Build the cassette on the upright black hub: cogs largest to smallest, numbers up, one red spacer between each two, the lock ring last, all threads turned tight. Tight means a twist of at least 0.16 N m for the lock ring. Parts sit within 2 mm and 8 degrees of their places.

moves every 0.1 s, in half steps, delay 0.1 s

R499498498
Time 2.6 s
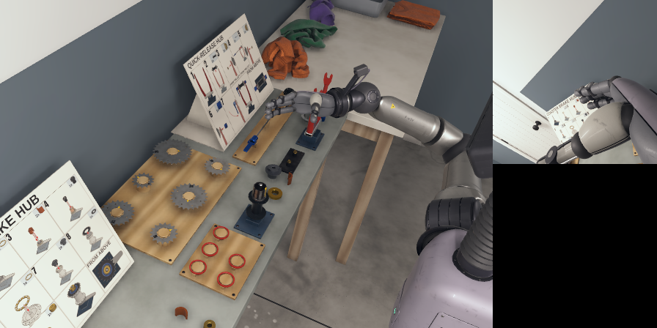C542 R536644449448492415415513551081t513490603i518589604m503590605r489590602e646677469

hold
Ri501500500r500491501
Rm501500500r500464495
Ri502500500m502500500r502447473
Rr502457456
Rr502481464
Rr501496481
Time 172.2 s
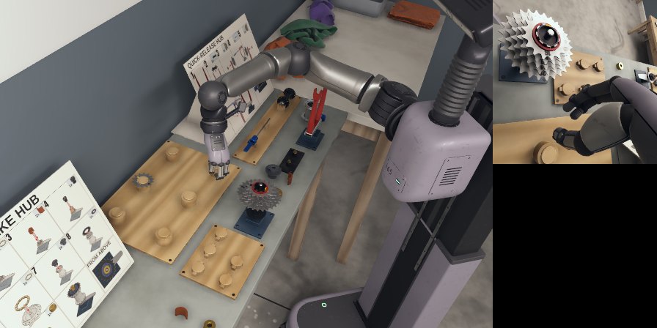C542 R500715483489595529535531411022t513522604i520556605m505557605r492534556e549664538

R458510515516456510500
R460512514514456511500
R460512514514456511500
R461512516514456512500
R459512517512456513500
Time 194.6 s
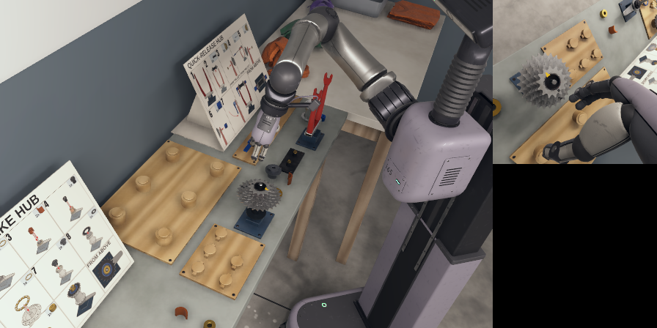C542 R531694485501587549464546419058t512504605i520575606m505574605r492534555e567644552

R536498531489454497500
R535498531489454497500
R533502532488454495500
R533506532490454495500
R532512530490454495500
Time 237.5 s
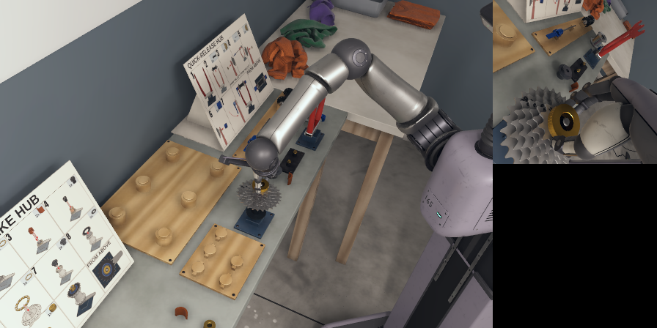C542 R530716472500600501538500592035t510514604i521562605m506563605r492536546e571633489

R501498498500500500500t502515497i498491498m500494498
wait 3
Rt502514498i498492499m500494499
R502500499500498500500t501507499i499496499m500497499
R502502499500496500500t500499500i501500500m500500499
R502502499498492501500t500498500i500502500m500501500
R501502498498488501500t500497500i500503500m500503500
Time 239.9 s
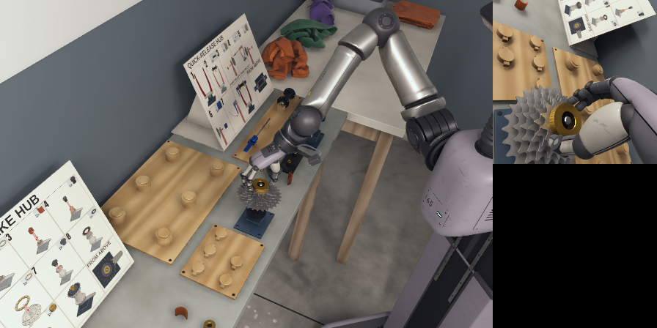C542 R530716472501600500408500461045t514513605i520569605m505572605r492534551e595627522

R498500499501446502500t499499500r500500501
R496500501500446500500
R498502501500434500500i500501500r500499502
R500502500500418500500t499500500
R502500499500404500500r500500501
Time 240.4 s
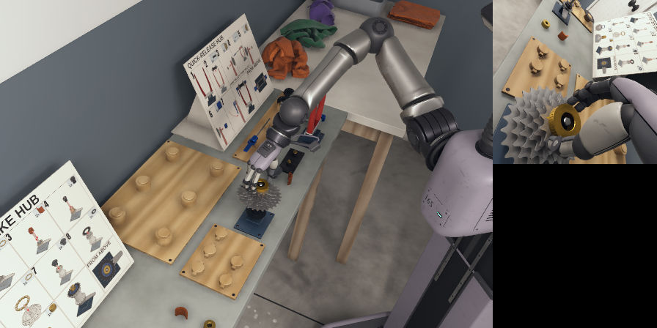C542 R530716472500600500435500424045t514511605i520569605m505570605r492534553e596644535

R502500499500390500500t499499500r500500501
R502500499500378500500t499500500i500499500
R502502499498368501500r500500501
R501502498498362501500
R503502495498360501500
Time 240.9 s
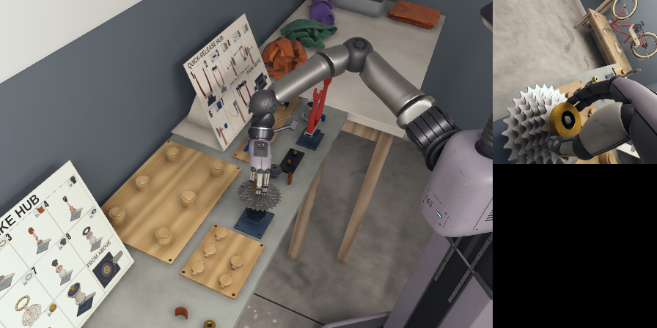C542 R530716473500600500516500401047t514511605i520570605m505572605r492534554e585653531

R503500495500360500500
R503502495501360502500
R501502496501360502500
R501502496502360501500
R501502498502364499500e459502420
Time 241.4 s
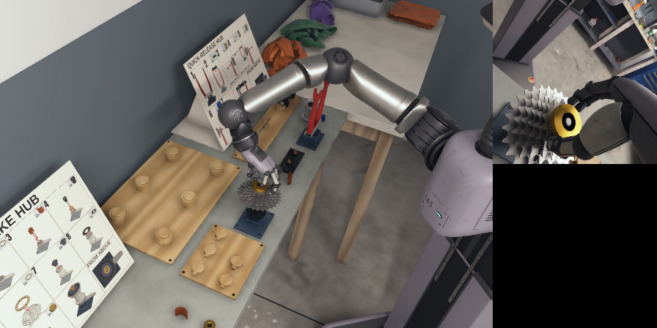C542 R530716473499600498593500463045t514511605i519568605m505571605r492534554e569653512

R501502498502398499500t499498500i500501500
R501502498502442499500t499500500
Rt499499500
R501502498502492501500
Rt499501500i500499500
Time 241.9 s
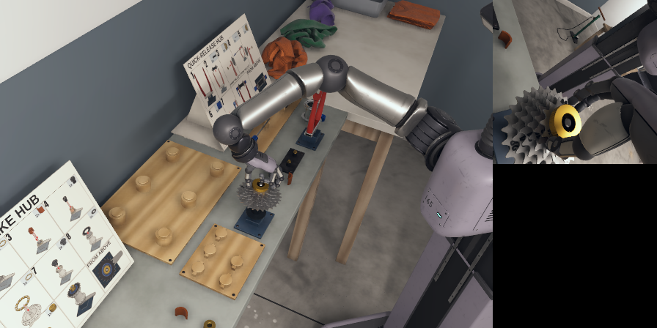C542 R530716473500600498600500507046t514511605i519569605m505570605r492534554e566653505

Rt499499500i501500500
Rt499501500
Rt499502500i500499500m500499500
R501500496502502501500t499508499i500496500m500496500
R501500496502504501500t500515498i499492500m500493499r500500498
R501500496502506501500t500521496i499490499m500490498
R501502496502510501500r500500498
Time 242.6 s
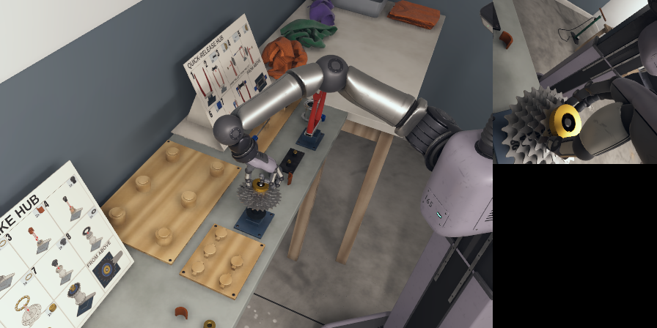C542 R530716473500600499600500507044t513511605i520567605m505570605r492534553e566653505

R501502496502526501500t501521496r500500498
R500502494502548501500r500500498
R501502496502580501500r500500498
R500502494502610501500
R500502494502630501500m499489498r500500498
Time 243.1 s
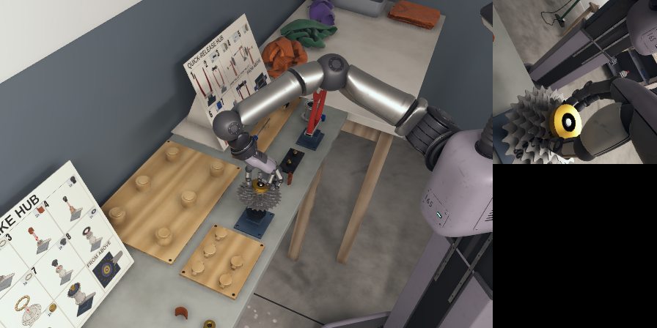C542 R530716473500600500597500475044t510512604i521567605m506570605r492534550e569653511

R501502496500638500500e559504593
R500502500500642500500
R502502501500642500500t510518497r500501499
R504502501502642499500
R502502499501642502500e586504576
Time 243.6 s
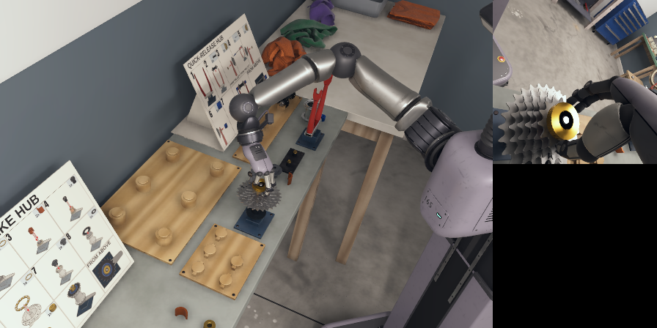C542 R529716472499600501531501405041t502514603i521567605m505569605r492534548e583653529

R503502497500636500500r500501499
R503502497499628502500
R505502494498608501500
R503502495498584501500e524426482
R503502495498564501500
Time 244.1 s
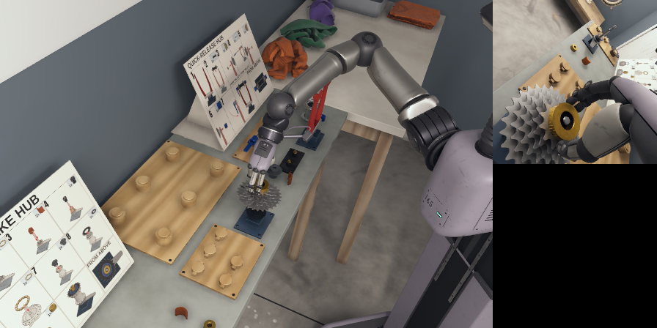C542 R529717472499600501444501417041t500515603i521567605m505569605r492536547e595646536

R505502496500554500500
R507500496502550499500e495388416
R509500495501550498500e493392400
R511502495501554498500e493430429
R507502496499562498500e496482478
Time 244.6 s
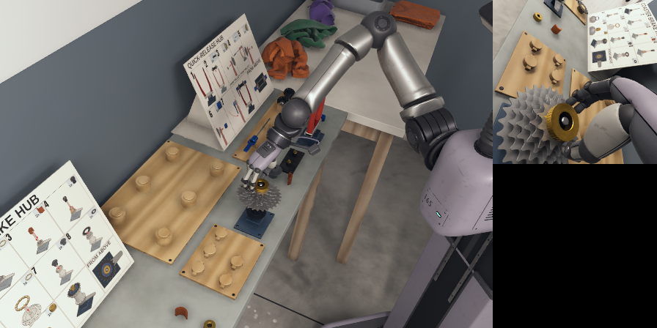C542 R529717472499600501417500445040t498515602i521566605m505568605r492536547e595626521

R503502497500570500500
R500502500499576502500
R500502500501594502500
R500502500500614500500
R501502498500632500500
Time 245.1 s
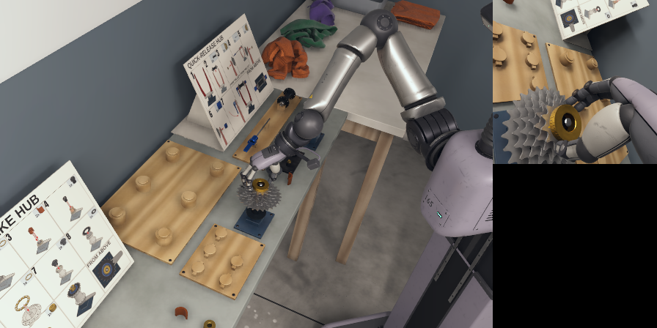C542 R530717473500600501400500496042t502514603i521567605m506570605r492536547e591629520

R503502495501640502500e438474385
R502502493501640502500
R500502494501640502500
R500502494501640502500
R501502496501642502500e450526419
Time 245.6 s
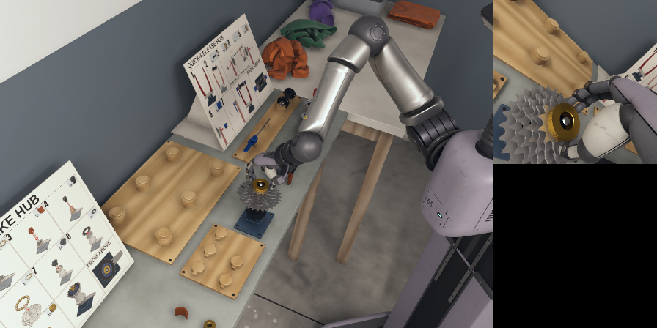C542 R530717473500600500443500582041t502514603i521567605m505569605r492536547e579626498

R498502494501640502500
R500502494501638502500e457544454
R498502494501604502500
R498502494501562502500
R498502494500526500500
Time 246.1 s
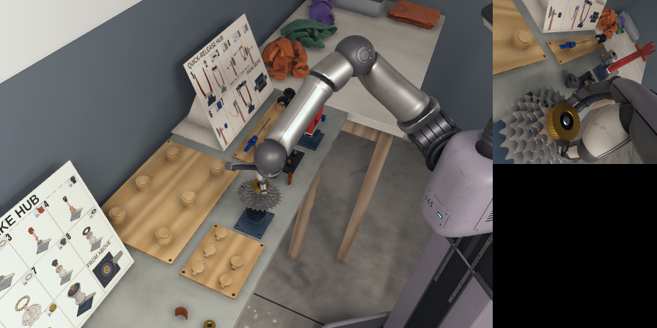C542 R530716472500600501532499595042t502514603i521567605m506570605r492536547e571633488

hold
hold
hold
hold
R501498498500500500500
hold
